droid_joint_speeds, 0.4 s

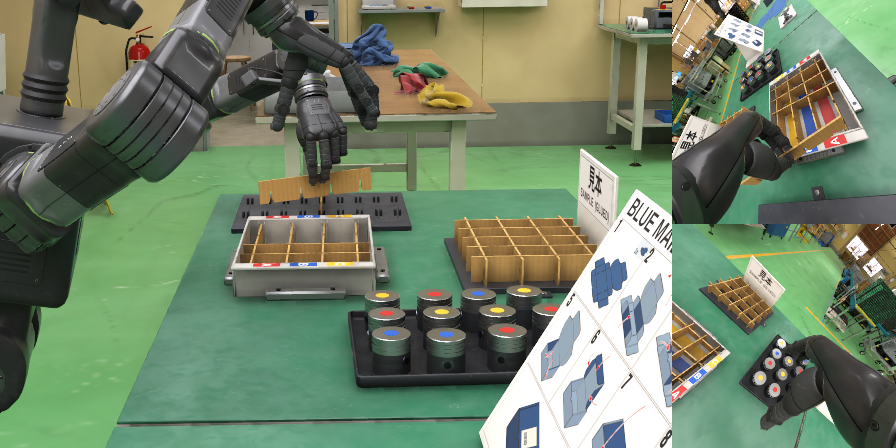R joints 144 55 -83 110 -84 99 -124, 447 -227 274, 0 0 -100, 100 0 0, 96, tips 15 -12 123, 21 106 124, 4 106 125, -13 107 122, -28 104 102. L joints 100 53 -65 97 113 -83 -39, 502 192 108, 4 0 -100, -9 100 0, 0, tips 16 -39 123, 22 -52 124, 4 -52 122, -10 -40 65, -21 -39 60. Torso joints 149. Base. Camera 233 -1532 486, 17 95 -26, 98 -18 -2

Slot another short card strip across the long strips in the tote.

[0.00, 0.00, 0.00, 0.00, 0.00, 0.00, 0.00, 0.00, 0.000, 0.000, 0.000, 0.000, 0.000, 0.000, 0.000, 0.000, 0.000, 0.000, 0.000, 0.000, 0.000, 0.000, 0.000, -0.05, -0.26, 0.03, -0.04, 0.13, -0.15, -0.34, 1.00, 0.000, 0.000, 0.000, 0.000, 0.000, 0.000, 0.000, 0.000, 0.000, 0.000, 0.000, 0.000, 0.000, 0.000, 0.000, 0.000, 0.000, 0.000, 0.000]
